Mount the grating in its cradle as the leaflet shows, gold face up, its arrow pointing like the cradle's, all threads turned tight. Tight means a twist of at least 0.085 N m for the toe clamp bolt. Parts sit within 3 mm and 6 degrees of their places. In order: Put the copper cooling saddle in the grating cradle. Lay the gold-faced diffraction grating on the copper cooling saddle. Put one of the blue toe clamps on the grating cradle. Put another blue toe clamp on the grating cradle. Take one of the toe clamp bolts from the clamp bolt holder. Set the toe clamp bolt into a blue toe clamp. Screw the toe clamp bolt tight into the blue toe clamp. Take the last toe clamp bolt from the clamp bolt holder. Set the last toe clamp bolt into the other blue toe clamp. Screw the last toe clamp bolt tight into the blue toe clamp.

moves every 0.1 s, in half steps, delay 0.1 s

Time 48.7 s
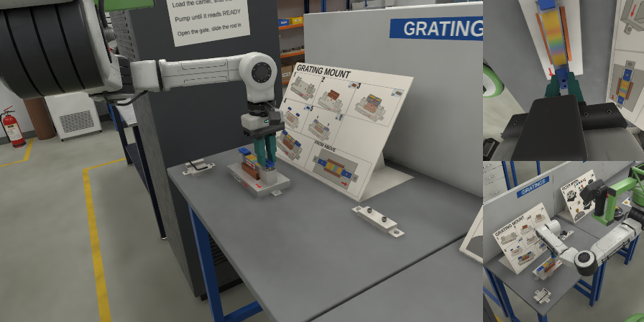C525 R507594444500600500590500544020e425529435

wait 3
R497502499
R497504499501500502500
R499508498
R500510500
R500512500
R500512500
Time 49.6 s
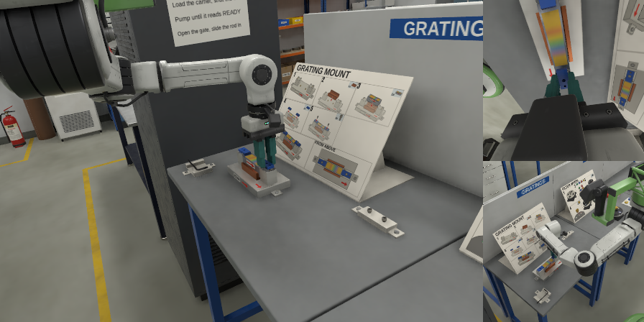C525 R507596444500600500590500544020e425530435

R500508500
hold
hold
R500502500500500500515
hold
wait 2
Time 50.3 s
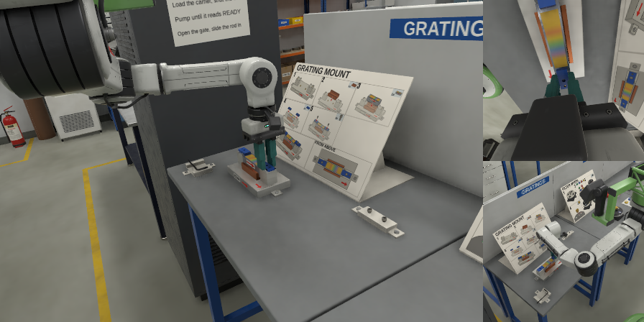C525 R507597444500600500590500544027e425530435

hold
R497502499
hold
hold
hold
R502486499
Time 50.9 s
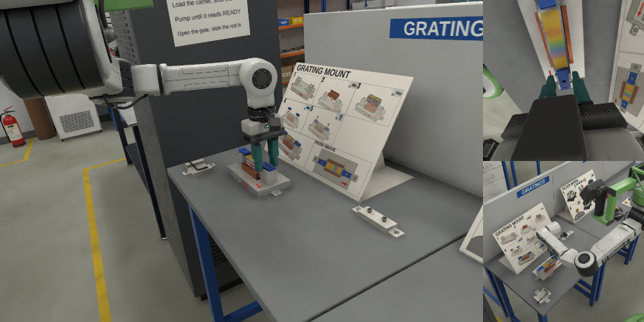C525 R506597444500600500590500544035e425530435

R507472495500498500489
R526462478500494500500e522480510
R550464459500490500500e543484514
R573480441500484500500e569498514
R583500430500480500500e584516508
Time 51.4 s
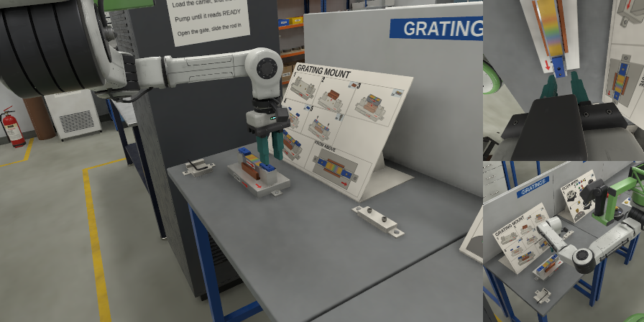C525 R514590439500600500587500549023e433528437

R588512426500478500500e592520502
R589516428500476500500e597518498
R591516427500476500500
R591516427500476500500
R589516428499476498500
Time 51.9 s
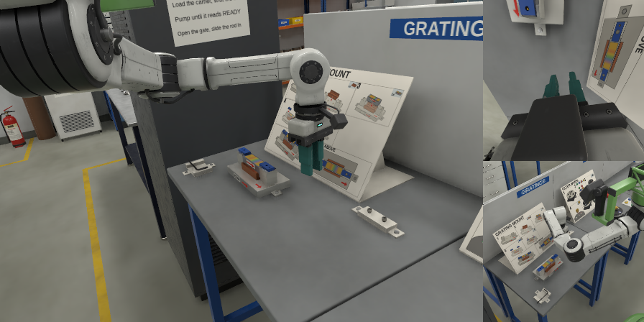C525 R537594420499600500575501566024e459533436

R585520429499478498500e594516475
R580524433500482500500
R571528442500486500500
R545530463501490497500
R521526482501496497500
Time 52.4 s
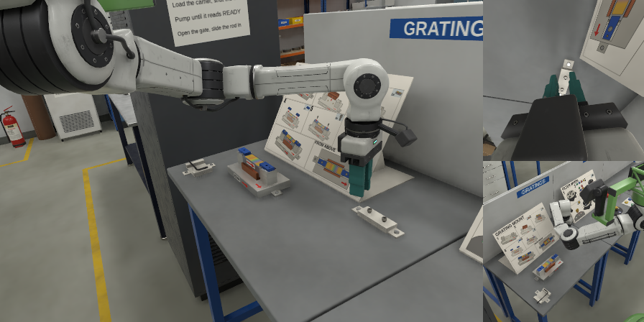C525 R558601402499600500562501578024e480538428

R505516496
hold
hold
hold
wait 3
R500512500
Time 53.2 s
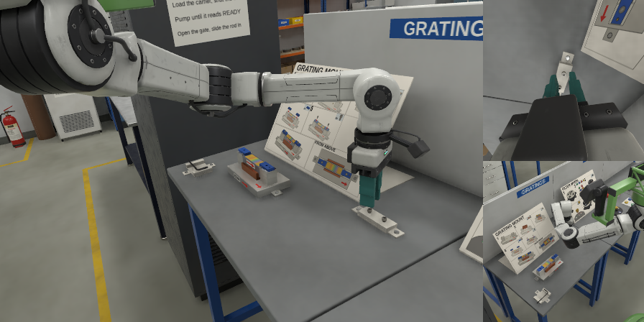C525 R558603402500600500562500578024e480539428

R500524500500498500500
R500528500
R500522500
R500514500
hold
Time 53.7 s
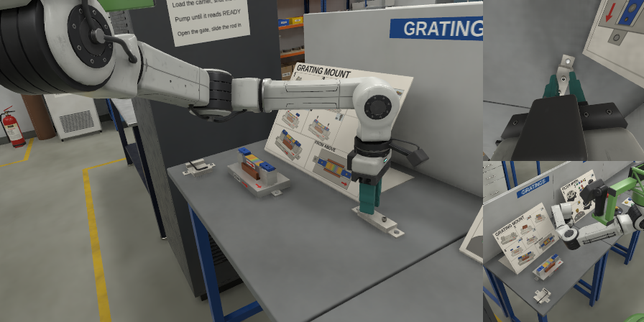C525 R558608402500600500561500579024e480542426

hold
R500500500500500500476
Re502492504
hold
R500498500
hold
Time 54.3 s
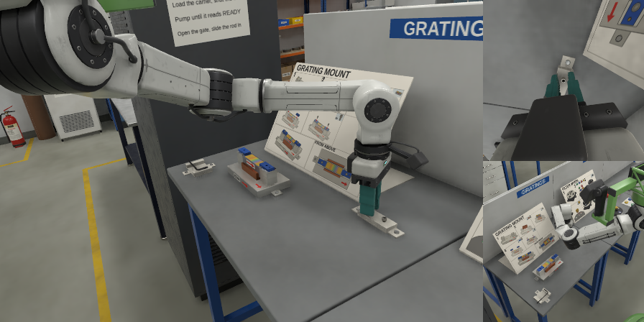C525 R558609402500600500561500579010e480541427

hold
hold
hold
R500488500
R498476501
R485460511500498500500
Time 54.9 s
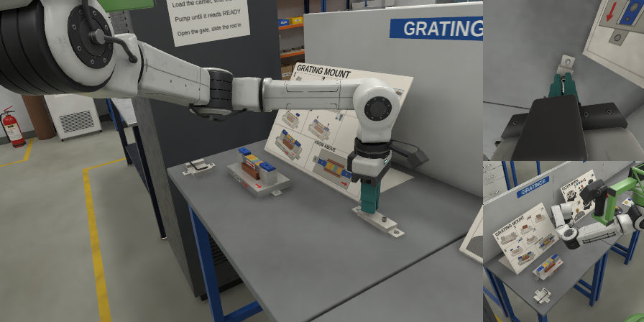C525 R558606402500600500561500579008e480540427

R469452524500492500500
R449452543500486500500
R432462555500482500500e426482529
R422470561500480500500e416482527
R419476565499478503500
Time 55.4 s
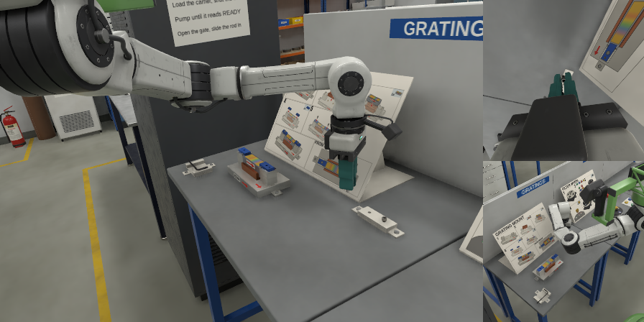C525 R545596413501600500551499586008e464536434

R419478565499476503500
R421480564500474500500
R421478564500474500500e414490506
R419478565501476502500e416484503
R419480565501478502500e417486498
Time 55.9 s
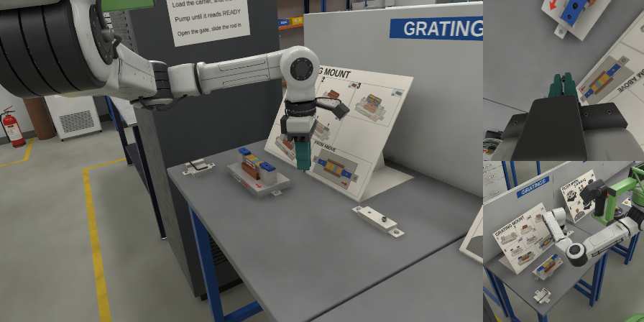C525 R524590430500600500531500595008e441534436

R421482564500478500500e421488494
R427492559500482500500e431494490
R439500550500488500500e443496489
R462512529500494500500
R483518511501496502500
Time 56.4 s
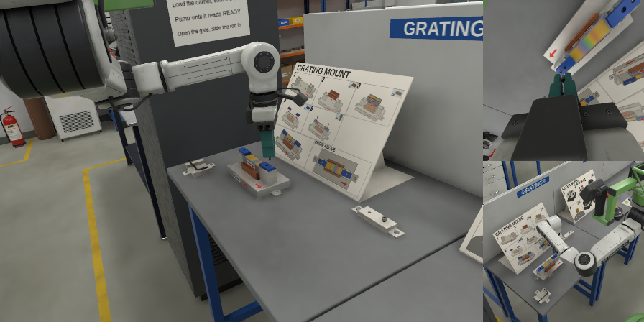C525 R507589444501600500518500598008e425533434

R496514502
hold
R500500500
R500500500
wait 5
R500502500499500498500
R500504500
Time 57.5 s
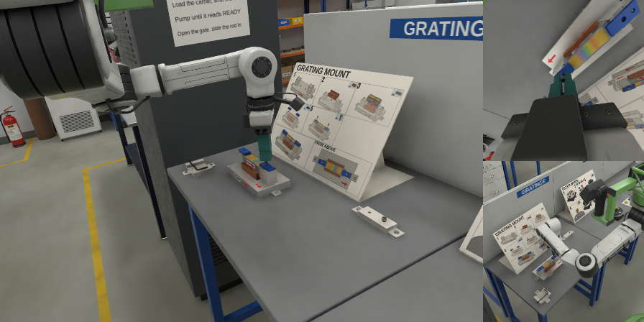C525 R507591444500600500517500599008e425534434

R500506500
R500508500
R500512500
R500512500
R500512500
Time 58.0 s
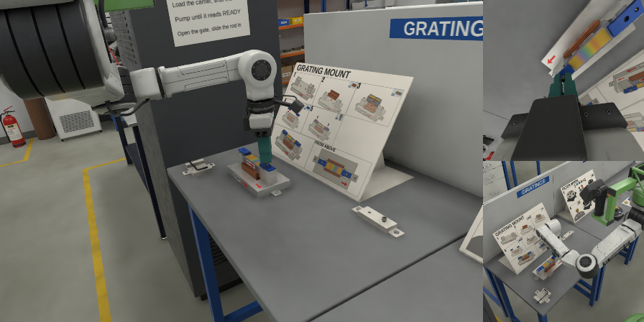C525 R507593444500600500517500599008e425535433

R500510500
hold
hold
R500502500500544500500e502486506
R500502500500590500500
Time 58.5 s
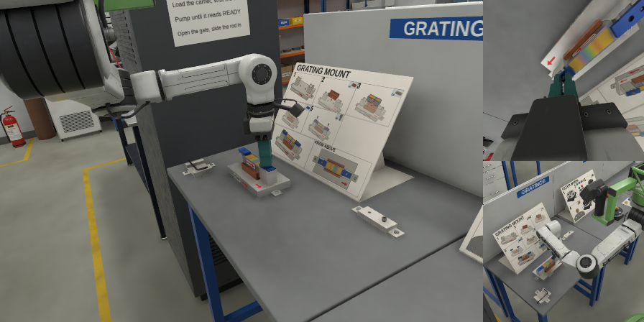C525 R507595444500600500519500598008e425535433

R500502500500610500500e502472510
R500502500500612500500
R500502500500612500500e504472509
R500502500500612500500
R500502500502612499500
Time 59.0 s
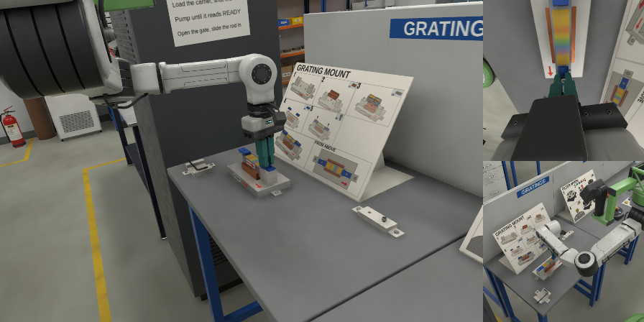C525 R507595444500600499592500540008e425528435

R500502500502612499500e503476507
R500502500501612502500
R500502500501612502500
R500502500500612500500e502478506
R498502501500612500500
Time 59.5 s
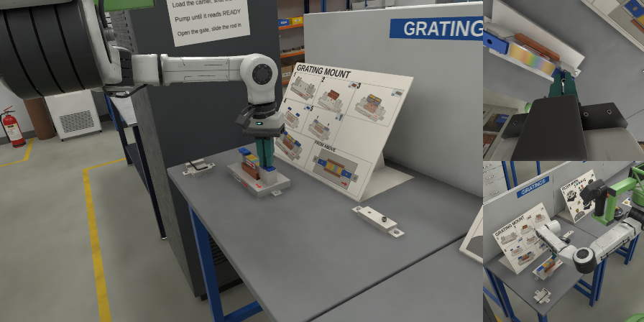C525 R507595444500600500583500444008e426523437

R498502501502612499500
R498502501502612499500e502482504
R498502501503612501500
R498502501501612502500
R498502501501612502500e503486503
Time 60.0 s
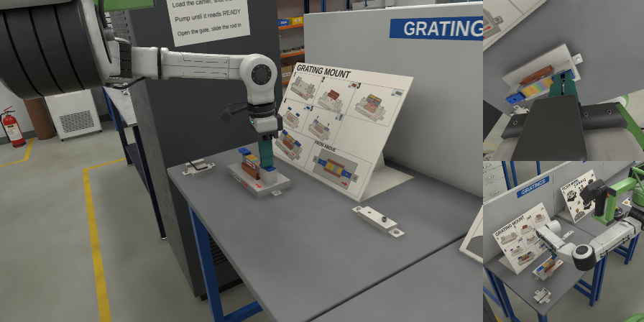C525 R507595444500600500498500400008e426519438

R498502501500610500500
R498502501502610499500e503482503
R498502501502612499500
R498502501503612501500
R498502501503612501500e505490502
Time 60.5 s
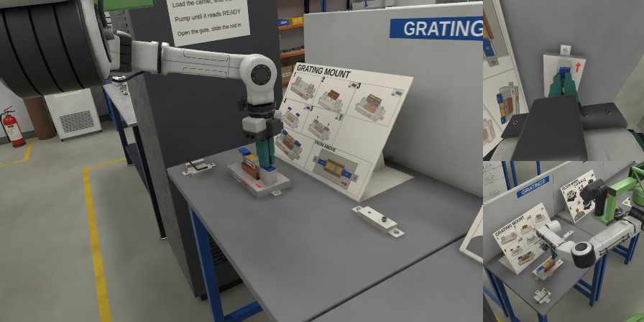C525 R507595444500600500415500448008e427515438

R499502503500612500500
R499502503500612500500e505490502
R499502503502610499500
R501502502502610499500
R501502502502612499500
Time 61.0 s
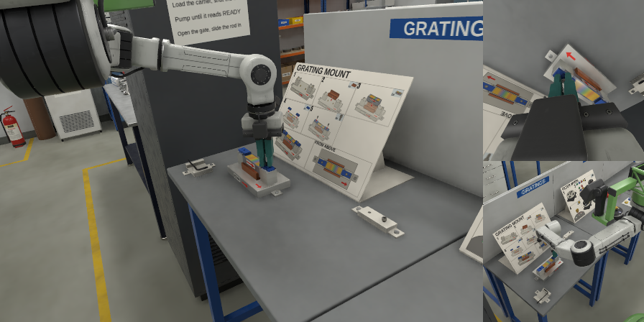C525 R507595444500600500410501543008e427513439

R501502502502604499500
R501502502502568499500
hold
hold
R501500502500500500500
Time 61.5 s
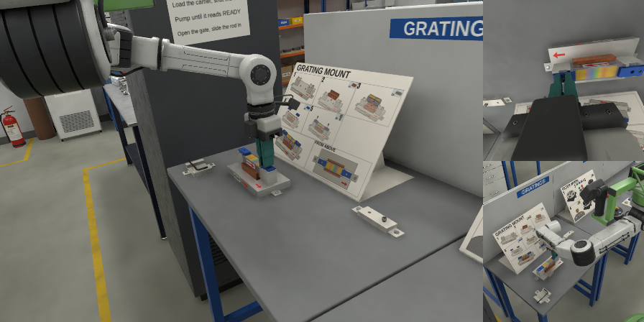C525 R507595444500600500450500586008e427513439

hold
hold
R501500502500500500510
R501500502502500499508
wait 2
R501500502500498500500
hold
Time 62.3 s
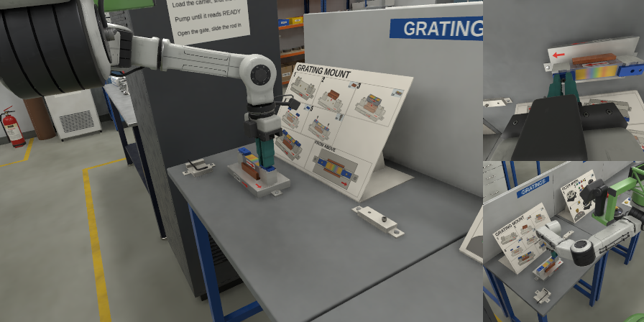C525 R507595444500600500450500587016e428513439

R499500498500474500500
R499500498500432500500
R500500500500398500500e497506499
R500498500500386500500
R500498500500384500500
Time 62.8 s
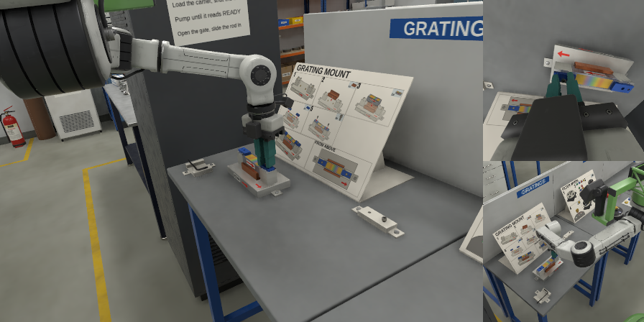C525 R507595444500600500413500550016e427514439

R500500500500384500500e499512498
R500500500500384500500
R500498500500384500500
R499498498500384500500e497514497
R500500500500384500500
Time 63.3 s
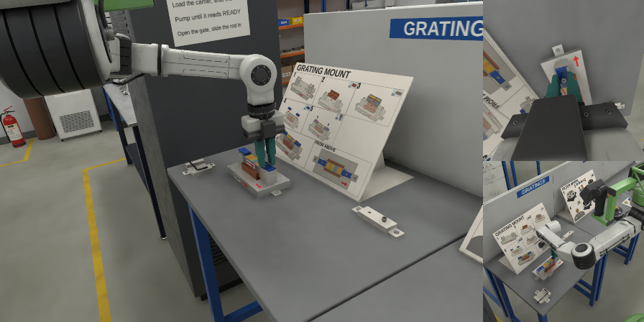C525 R507595444500600500413500450016e426518438

R500500500500384500500e499512498
R500500500500384500500
R500498500500384500500e501514497
R499498498498384501500
R499498498498384501500
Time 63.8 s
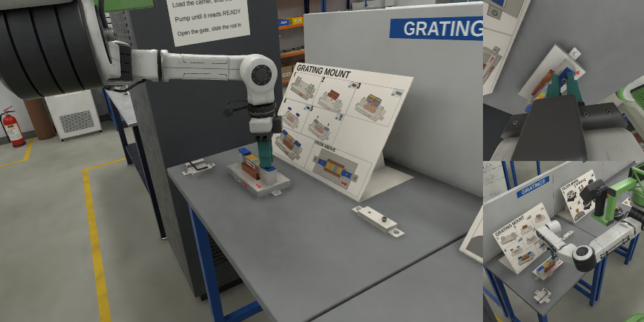C525 R507595444500600500510500401016e426522437

R500500500500386500500e496518495
R500500500500386500500
R500498500500384500500e498520494
R499500498500384500500
R500500500500384500500e498520494
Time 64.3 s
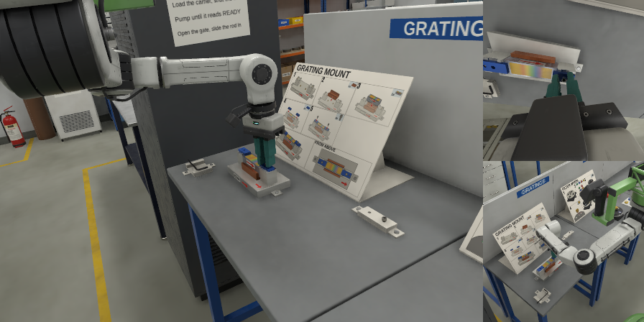C525 R507595444500600500586500449016e425528435

R500500500500384500500
R500498500500384500500
R499498498500384500500e498526490
R500500500500384500500
R500500500500384500500e498526490
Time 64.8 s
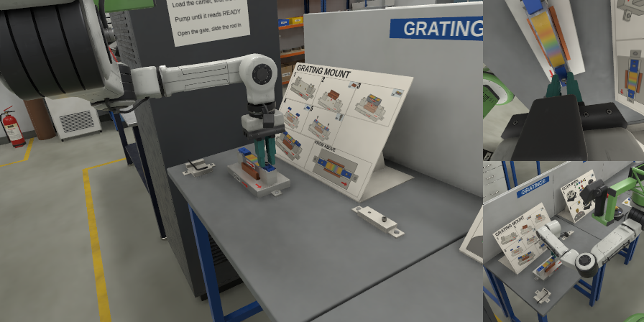C525 R507595444500600500587500549016e425535433

R500500500500384500500
R500498500500410500500
R500500500500454500500
R500500500
hold
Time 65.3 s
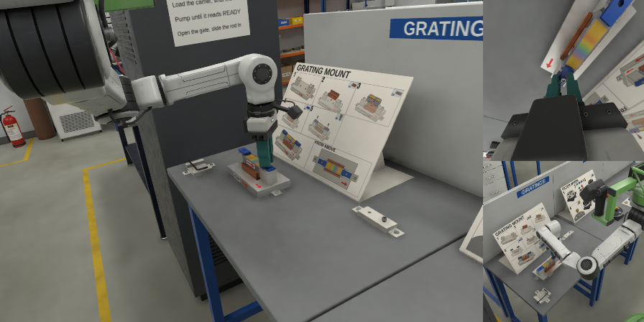C525 R507595444500600500533500595016e425540431

R499498498500500500484
hold
R500500500
hold
hold
